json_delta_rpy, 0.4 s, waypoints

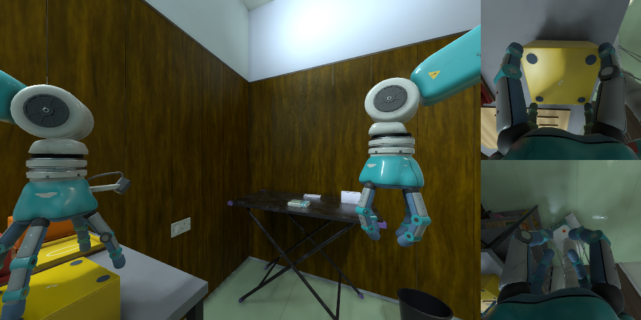R 475 -245 123, -2 4 -100, -99 -15 1, 36, tips 0 -25 123, 25 0 123, 0 25 123, -25 0 123. L 426 254 90, 0 1 -100, 30 -95 0, 126, tips 0 73 123, 73 0 123, 0 -73 123, -73 0 123. Base. Head 0 0. Camera 168 0 243, 100 0 0, 0 -100 0

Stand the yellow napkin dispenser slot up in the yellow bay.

{"right": {"position": {"x": 0.1, "y": 0.0, "z": -0.2}, "thumb": {"thumb_x": 0.0, "thumb_y": -0.1, "thumb_z": 0.0}, "index": {"index_x": 0.1, "index_y": 0.0, "index_z": -0.1}, "middle": {"middle_x": 0.0, "middle_y": -0.4, "middle_z": 0.2}, "ring": {"ring_x": -0.2, "ring_y": 0.0, "ring_z": 0.5}}, "left": {"position": {"x": -4.1, "y": 1.8, "z": 4.3}, "rotation": {"roll": -0.5, "pitch": 0.0, "yaw": 27.1}, "thumb": {"thumb_x": 0.0, "thumb_y": -0.9, "thumb_z": 0.0}, "index": {"index_x": -0.1, "index_y": 0.0, "index_z": 0.1}, "middle": {"middle_x": 0.0, "middle_y": 0.8, "middle_z": -0.2}, "ring": {"ring_x": -0.1, "ring_y": 0.0, "ring_z": -0.1}}}
